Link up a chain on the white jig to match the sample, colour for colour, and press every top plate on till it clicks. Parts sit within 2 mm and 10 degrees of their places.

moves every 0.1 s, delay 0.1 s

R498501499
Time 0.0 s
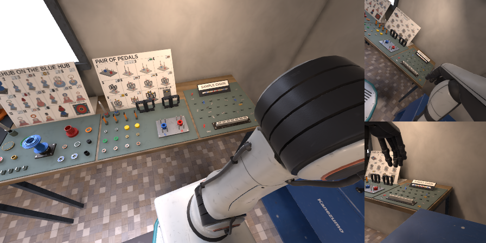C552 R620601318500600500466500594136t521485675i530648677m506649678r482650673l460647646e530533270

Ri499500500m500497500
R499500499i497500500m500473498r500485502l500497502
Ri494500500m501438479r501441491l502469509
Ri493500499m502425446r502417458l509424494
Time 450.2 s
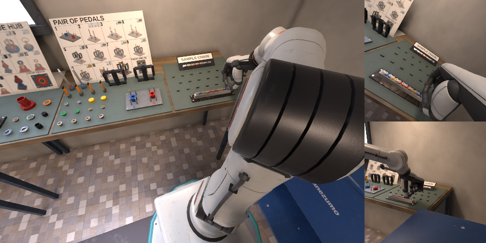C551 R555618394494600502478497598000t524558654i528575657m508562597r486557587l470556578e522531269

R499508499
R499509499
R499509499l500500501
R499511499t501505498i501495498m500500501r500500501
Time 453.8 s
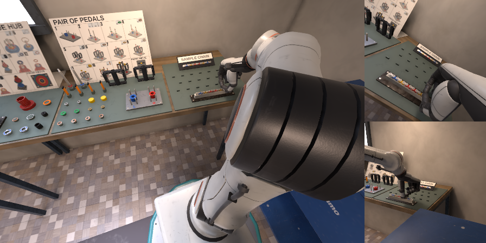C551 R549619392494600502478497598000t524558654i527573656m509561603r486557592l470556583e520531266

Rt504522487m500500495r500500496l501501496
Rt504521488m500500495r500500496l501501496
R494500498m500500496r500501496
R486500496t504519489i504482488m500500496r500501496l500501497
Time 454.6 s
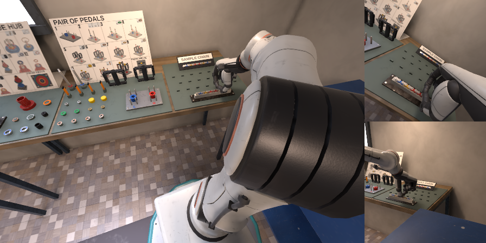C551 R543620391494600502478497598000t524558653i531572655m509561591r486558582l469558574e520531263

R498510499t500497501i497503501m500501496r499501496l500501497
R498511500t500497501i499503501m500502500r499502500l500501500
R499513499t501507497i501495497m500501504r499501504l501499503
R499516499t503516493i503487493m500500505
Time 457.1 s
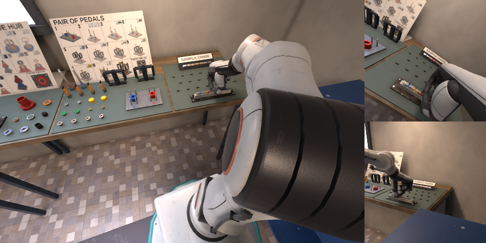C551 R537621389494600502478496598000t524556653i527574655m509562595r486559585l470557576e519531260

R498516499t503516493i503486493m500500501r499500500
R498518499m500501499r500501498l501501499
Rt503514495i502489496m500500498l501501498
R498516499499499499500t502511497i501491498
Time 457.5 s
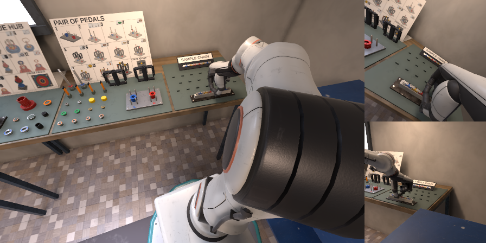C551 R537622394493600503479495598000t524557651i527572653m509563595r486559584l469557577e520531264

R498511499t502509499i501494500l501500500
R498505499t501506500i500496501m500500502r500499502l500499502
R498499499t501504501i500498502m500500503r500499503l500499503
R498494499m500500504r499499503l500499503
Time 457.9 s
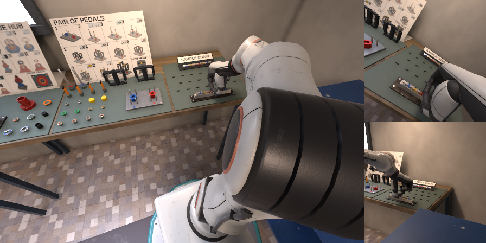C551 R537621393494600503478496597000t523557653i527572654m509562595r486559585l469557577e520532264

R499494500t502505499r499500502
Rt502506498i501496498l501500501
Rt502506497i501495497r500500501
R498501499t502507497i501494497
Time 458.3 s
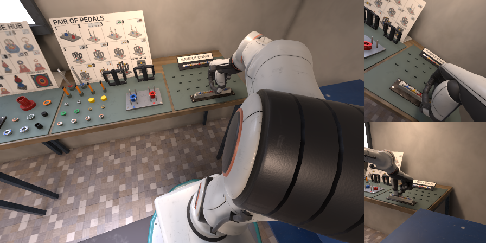C551 R536619389494600502478496597000t524557654i527573656m509562599r486558588l470556580e519531260

hold
Rt502506498i501495498m500500496r500501496l500501497
R494500498t501501499i500499499l501501497
R486499496i500500499l501501497
R483500496m499500500l501500500
R486503497r500500501
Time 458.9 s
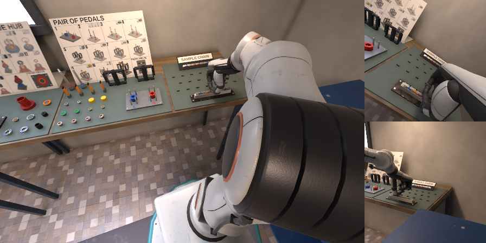C551 R533619388494600502478496597000t524557654i527574656m510562595r486559584l470558576e518532257

R491507498m500500501
R495509498t501501499m500500501
R498510499m500500501l500500501
R498511499t501505498i501495498m500500502r500500501
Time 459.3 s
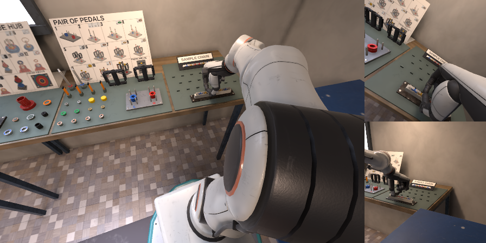C551 R530621388494600503478496597000t524557654i527574656m509562596r486559585l470557577e519532257

R498514499t502513495i502489495m500500501
R498517499t502511496i502490496r500500499l501500500
R498518498t502508498i501492498m500500499r500500499
Rt501506499i500495499m500501500r500499500
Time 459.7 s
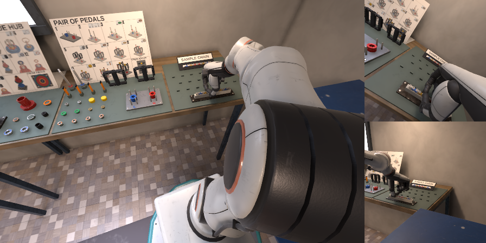C551 R531621393494600504478495597000t524556652i529574655m509562597r486559586l469557578e519532261

R497515498t501505500i499496500m500500502r500499502l501499501
R497509498
R498503498t501505501m500499503r500500502l500499502
R498496498
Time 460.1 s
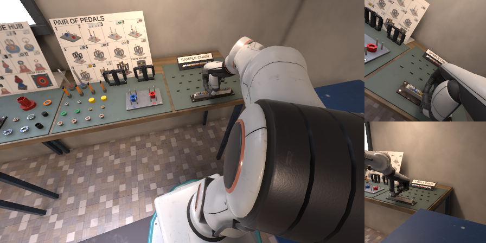C551 R531621392494600503478496597000t524557653i527574655m509562598r486558587l470556579e519532261

R498494499r500500502l500500502
R498495500
Rt501505498l501500500
Ri500495497r500500499
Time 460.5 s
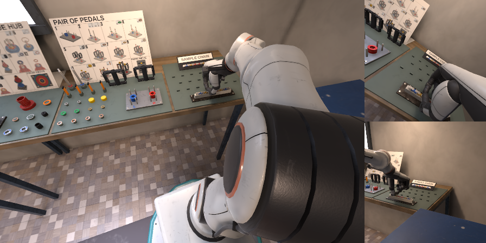C551 R530619388494600502478496597000t524557655i527574657m509561600r486558589l469556581e518532256

Rt502506497i501494497m500501499
R494500498t502506497
R486500496t502507497i502493497l500501499
R483501495t502507496i501493496m500500499r499500499
R486504496t501502498i500497498m500500496r499501496l501501497
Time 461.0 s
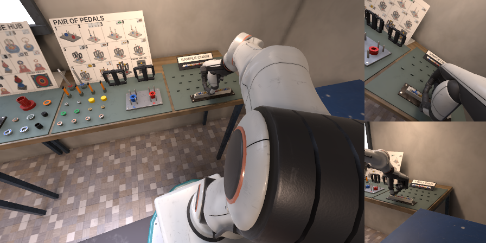C551 R527619387494600502478496597000t524558654i528573657m509562599r486558588l470557580e518532254

R491506498t501501499i500499499m500500496l501501497
R496509499t501501499l500501498
R498510499t501501499i501500499m499500500
R498511499t501505498i501496498m500500502r500500501l501499501
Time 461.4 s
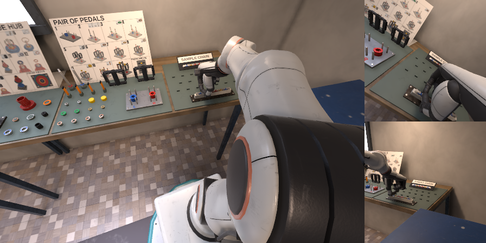C551 R524621387494600503478496597000t524557654i527574656m509562595r486559585l469558577e519532254

R498515499t502511496i502491496l501499501
R498517499499500500500t502511496i501490496
R498518499t502511496m500500499r500500499
Rt502512496i500490496l501500499
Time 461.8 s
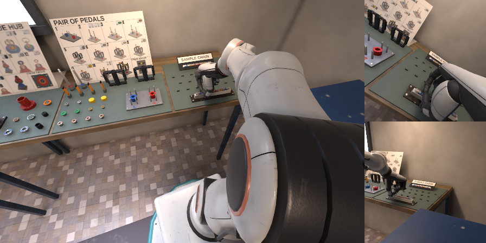C551 R525621391494600503478495597000t524557652i529573653m509562597r486559586l469557578e520532258

R498514499t502513497i501489497
R498508498t502514496m500500499r500501499
R497502499t502514496i500489496l500501499
R497496499t502514495i498489495m500500499r500501499
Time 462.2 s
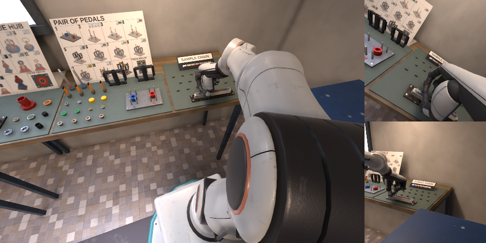C551 R525621391494600503478496597000t524558653i531572654m509562595r486559585l470557577e520532258

R498493499t503515493i500487493m500500499
Ri502486492r500500499
Rt503516491m500501499l501500499
Ri503485491m500501499r499501499
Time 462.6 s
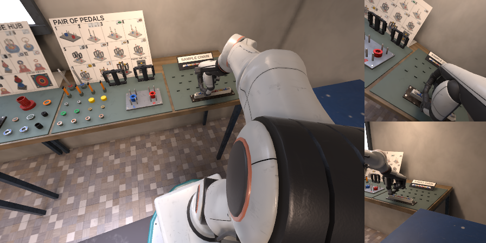C551 R524619387494600502478496597000t523558654i527572655m509562594r486559584l469558576e519532253

Rt504517491m500500499
R494500498i503484490m500500499r500501499
R485499497t505518490m500500499l500500499
R482501496t504516491i503486491m500501497r500501497l500501498
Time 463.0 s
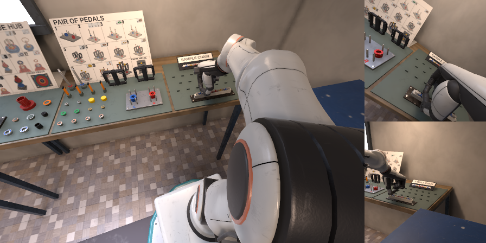C551 R522619386494600502478497597000t523558654i528572655m509563593r486560583l469558575e519532252

R486504496t503511494i502490494m500501496r500501496l500501497
R492507497t502506496i501495497m500501496l500501497
R495508499t501501498i499500499m500501496r499501497l500501497
R497509500t501498500i497503501m500501498r499502498l500501499
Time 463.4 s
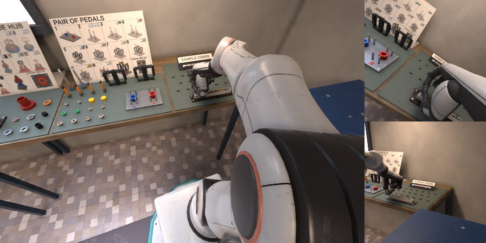C551 R518621385494600502478496597000t523558653i529573655m509564588r486561579l469560571e520533251

R498511499m500499503r500500502l501499502
R499514499t502508497i501493497m500498507r500498505l501498505
R499517499t503517492i502485492
R498518499t503517493m500500502l501500502
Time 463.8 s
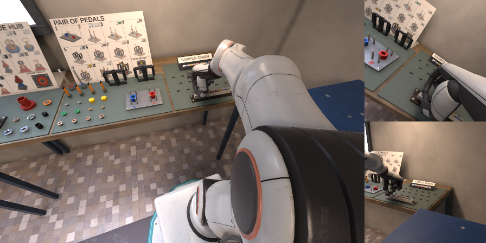C551 R519622389494600503478495597000t523557651i528572652m509563593r486560582l469558575e520532256

Rt503514496i501489496
R498513499t503511497i502492498l501500500
R499508499t502509499i501494500m500499502r500500501l501499501
R498502499t502506500i500496501m500499503r500499502l501499502
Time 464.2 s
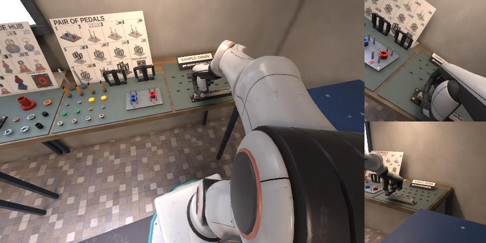C551 R519621390494600503478496597000t524557652i529572653m509563593r486560583l469558575e520533256

R498495499t501503501i498499502m500499504r500499503l501499503
R498493499t502504500i499498501m500500504r500499503l501499503
R498495500t502505499i500497499r500499503
Rt502506498i501496498
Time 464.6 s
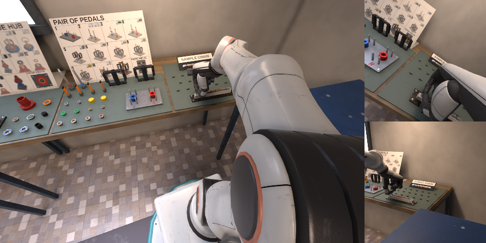C551 R518619385494600502478496597000t523557655i527573657m509562598r486558587l470556579e519533251

Rt502507497i501495497
hold
R499496500t502505497i500497497m500500501l500500501
R499486500t501496499i499506499m499500503r500500503l500500502
R503481504504500501500t501486502i498517501m499499505r500499504l501499503
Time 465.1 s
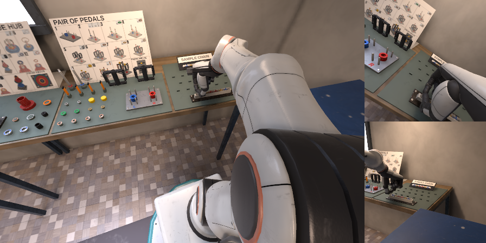C551 R518617385494600502478496597000t523557654i527574656m509562599r486558588l470556580e519533251

R509483511511499503500t501483501i498519501m500499505r500499504l501499504
R514489516515499504500t500487501m500500503r500500503
R517494518516499504500t500495499i499505500m500501502r500500502l500500502
R518498519516499504500
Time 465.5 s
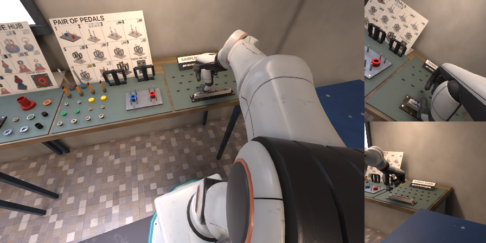C551 R523610392490598518477480595015t524541655i525593656m509561604r486557593l470555584e517533250

R519500519516500505500
R519500520517500505500
R519500521518500504500
R520500521518500504500
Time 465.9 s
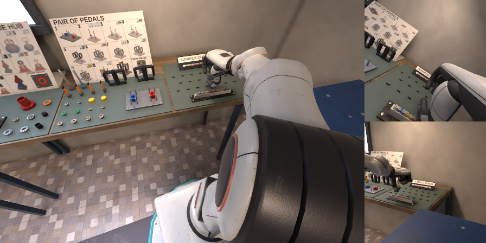C551 R531609402483590540477456587016t524540654i524594657m509562605r486557594l470555585e517532256

R520501521517499505500
R520502522518499505500
R520502522518500505500
R519502520517500504500
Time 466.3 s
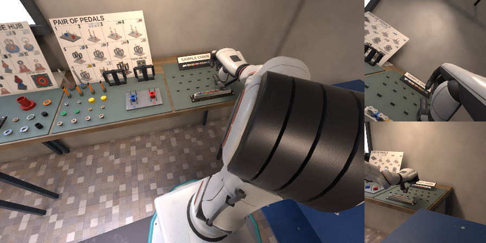C551 R540608412477576561479435573016t524540654i524594657m509562605r486557594l470555585e522531270

R516501517514500504500
R511502513510500503500
R505501506506500502500
hold
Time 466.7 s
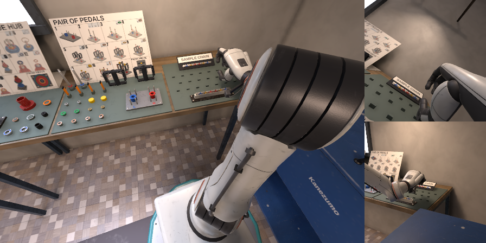C551 R546607419473562573482422560016t524540654i524594657m509562605r486557594l470555585e529532280

hold
hold
R499501500
hold
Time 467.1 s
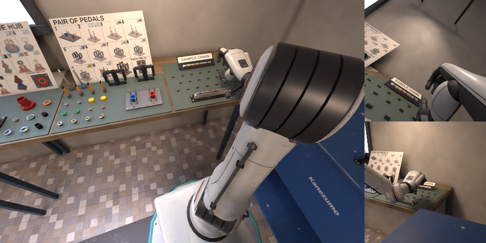C551 R546607419473561574483421559016t524540654i524594657m509562605r486557594l470555585e529532281

hold
hold
hold
hold
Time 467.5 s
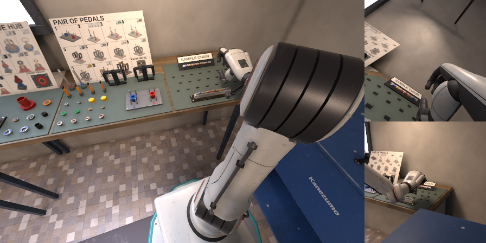C551 R546607419473561574483421559016t524540654i524594657m509562605r486557594l470555585e529532281

hold
hold
hold
hold
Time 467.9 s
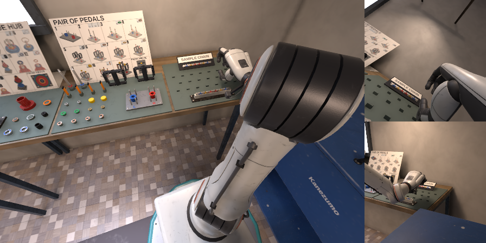C551 R546607419473561574483421559016t524540654i524594657m509562605r486557594l470555585e529532281

done
